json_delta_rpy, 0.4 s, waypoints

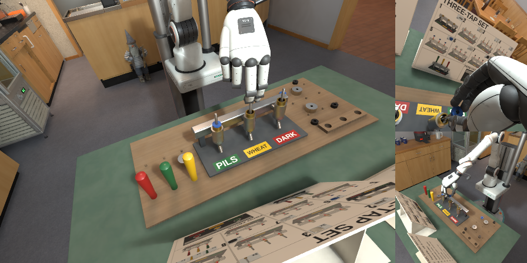R 648 -4 210, 0 0 -100, 91 -41 0, 16, tips 21 45 177, 34 82 179, 9 83 178, -14 59 84, -30 57 76. Base. Camera 1019 -262 518, -69 16 -70, 36 92 -14

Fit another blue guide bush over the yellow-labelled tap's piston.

{"arm": {"position": {"x": 0.2, "y": -0.2, "z": -29.0}, "grip": 0.01, "thumb": {"thumb_x": 0.8, "thumb_y": 8.1, "thumb_z": -1.9}, "index": {"index_x": -1.1, "index_y": -5.1, "index_z": -1.5}, "middle": {"middle_x": -0.1, "middle_y": -3.6, "middle_z": -1.3}, "ring": {"ring_x": -0.1, "ring_y": 0.2, "ring_z": -0.4}, "little": {"little_x": 0.6, "little_y": 0.0, "little_z": 0.0}}}
